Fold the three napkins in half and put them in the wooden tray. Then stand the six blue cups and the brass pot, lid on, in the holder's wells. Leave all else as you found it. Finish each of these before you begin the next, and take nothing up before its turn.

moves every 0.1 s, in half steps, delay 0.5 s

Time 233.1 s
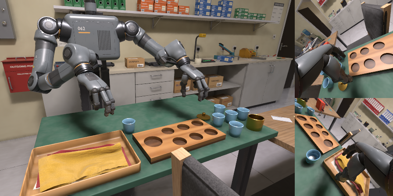C520 R458560396506600495572492431068t517505623i527589625m506589624r487540567e369552456 L549557430505600495429507571068t517495624i527411625m506411625r487460567e531529541

R539510527504492505500 L576514544502490504500
R537510526502492504500 L572516540503492501500
R531508524501494502500e509490485 L561514533502494499500e505486511
R524506516501496502500e501486480 L548510528501494502500
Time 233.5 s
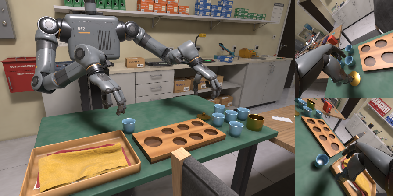C520 R467562402504600497576495436068t517505623i527589625m506589624r487540567e374552455 L566560441503600498424504565068t517495624i527411625m506411625r487460567e532526548

R515504511503496501500e500490485 L534506519
R507502506502498499500e500496494 L514504507
hold
R498500501
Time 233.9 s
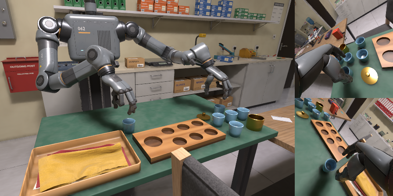C520 R475564409500600499580499440068t517505623i527589625m506589624r487540567e379550453 L583563450501600499420501560068t517495624i527411625m506411625r487460567e533524551

hold
L500500500
hold
R499500503
